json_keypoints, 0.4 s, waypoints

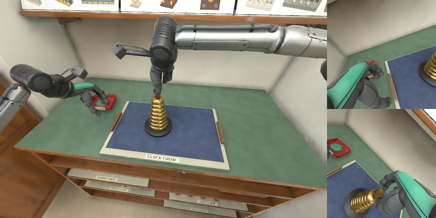R 556 -5 215, -1 0 -100, 100 1 -1, 28, tips 14 25 124, 23 70 125, 5 67 125, -9 40 61, -21 39 55. L 554 220 147, -1 -29 -96, -100 0 1, 59, tips 15 -10 124, 24 -84 126, 6 -84 125, -10 -40 66, -21 -39 59. Base. Camera 163 -5 484, 74 -4 -68, -5 -100 1
{"right": {"points": [557.1, -5.0, 334.6, 531.8, -5.6, 214.9, 579.9, -4.9, 214.4], "thumb": [14.0, 25.4, 124.1], "index": [23.4, 69.8, 125.1], "middle": [5.5, 67.2, 124.9], "ring": [-9.5, 40.1, 61.1], "little": [-21.3, 39.2, 54.8]}, "left": {"points": [554.8, 254.9, 261.8, 514.1, 219.9, 147.4, 593.3, 219.8, 146.6], "thumb": [14.6, -9.9, 124.4], "index": [23.7, -84.2, 125.9], "middle": [6.1, -84.0, 125.4], "ring": [-10.1, -40.1, 65.9], "little": [-21.5, -39.0, 59.4]}, "base": [0.0, 0.0, 0.000]}

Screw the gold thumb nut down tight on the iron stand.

{"right": {"points": [558.5, -4.3, 334.6, 542.8, -22.9, 214.9, 571.8, 13.1, 214.4], "thumb": [14.9, 27.6, 124.0], "index": [23.4, 67.1, 125.0], "middle": [6.5, 66.2, 124.9], "ring": [-10.4, 40.1, 66.2], "little": [-21.3, 39.2, 59.9]}, "left": {"points": [555.1, 256.0, 261.0, 514.2, 220.9, 146.6, 593.6, 220.9, 145.8], "thumb": [14.7, -9.1, 124.4], "index": [23.7, -84.3, 125.9], "ring": [-10.1, -40.1, 66.0], "little": [-21.1, -39.3, 58.6]}, "base": [0.0, 0.1, 0.000]}
